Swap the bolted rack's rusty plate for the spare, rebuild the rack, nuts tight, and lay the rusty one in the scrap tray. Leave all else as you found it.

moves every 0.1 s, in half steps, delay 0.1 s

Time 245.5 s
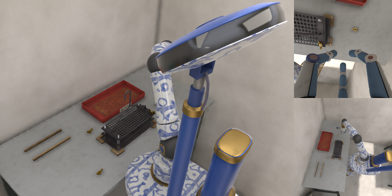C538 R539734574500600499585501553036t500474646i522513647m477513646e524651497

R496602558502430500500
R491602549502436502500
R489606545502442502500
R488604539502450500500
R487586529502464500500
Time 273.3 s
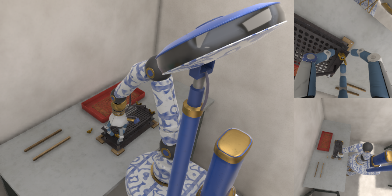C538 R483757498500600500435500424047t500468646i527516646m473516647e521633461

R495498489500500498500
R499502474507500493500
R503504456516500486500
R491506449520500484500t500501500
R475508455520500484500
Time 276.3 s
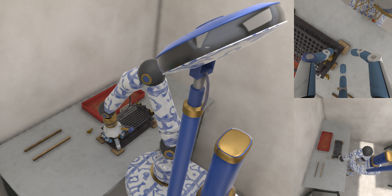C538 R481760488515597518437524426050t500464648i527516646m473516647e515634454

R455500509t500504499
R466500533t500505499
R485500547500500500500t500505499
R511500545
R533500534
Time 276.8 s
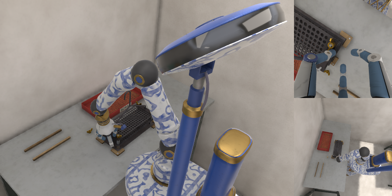C538 R473760493516597518437524426045t500471646i527516646m473516647e509637456

R545500511t500497501
R547502489t500495501
R534500467t500495501
R515500453
R489500455t500499500
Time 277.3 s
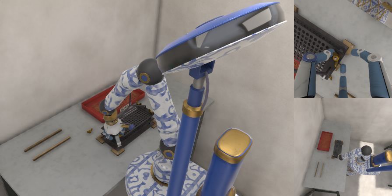C538 R482760492515597518437524426049t500466647i527516646m473516647e514635456

R467500466
R455500489t500503499
R454500513t500505499
R470500535t500506499e475512509
R489500547
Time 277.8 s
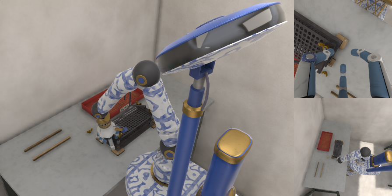C538 R474760489516597518437524427048t500467646i527516646m473516647e510636455

R515500544t500501500
R535500532
R544498507493500505500t500497501
R542496486487500511500t500495501
R529494493482500514500t500496501
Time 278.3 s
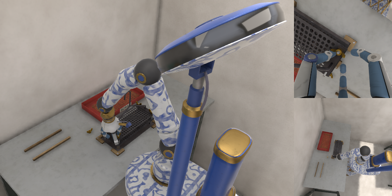C538 R479760496513598515436520426046t500470646i527516646m473516647e512636457

R513494507482500516500t500499500i498499500m502498500
R506494515482500516500i496498500m504497500
R508494515484500514500m504497500
R511496511i496498500m505497500
R509500509496500502500i496498500m504498500
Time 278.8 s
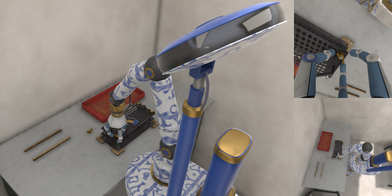C538 R482758497500600501435501424042t500468646i524514646m476514647e520634461

Ri500499500m501500500
Rt500505499i496497498m505498498
Rt500502500i498499500m501499500
Rt500504500
Rt500503501
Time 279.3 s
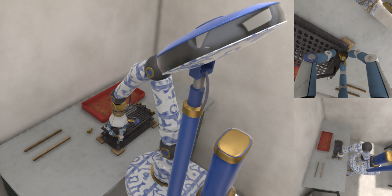C538 R483759498500600500435500424034t500471646i520512646m480511646e521634462

Rt500504500
Rt500504500
Rt500503499i496497498m505498498
R500500500500502500500t500502500i498499500m503499500
R500500500500510500500t500506500i494496500m504498500
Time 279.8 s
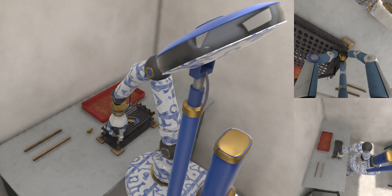C538 R483759498500600500435500424028t500476646i518511646m481511646e521634462

R500500500500516500500t500510501i498499501
R498500500500512500500t500504500i497498500m504498500
R500500500500506500500t500502500i496498500m504498500
R500500500t500499499m504498500
R500500500500504500500t500504499i498499499m503499499
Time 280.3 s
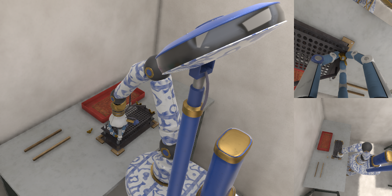C538 R483759498500600500429500430017t500482647i514508646m485508647e520634462

R500500500500520500500t500506498i497498498m504498497
R500500500500542500500t500506498i496498497m504498497
R500500498500566500500t500506498i495497497m505497497
R500498498500584500500t500507497i494497496m505497497
R500498498500592500500i493496496m506496497
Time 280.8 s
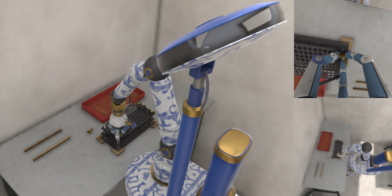C538 R483759498500600500408500460014t500484646i513507646m488507645e520634462

R500500498500590500500t500508496i492496495m507496496
R500500498500578500500
R500498498500560500500m506495496
R498498498500534500500i491495496
hold
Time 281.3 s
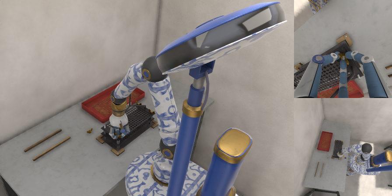C538 R483759499500600500403500525013t500485646i514507645m489507644e518634460

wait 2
Rt500505498i494498497m503498499
Rt500498500i500501500m497501501
Rt500494500i504503501m493503502
Rt500494500i505504501m492504502
Rm494503501
R500496498t500496500m495503501
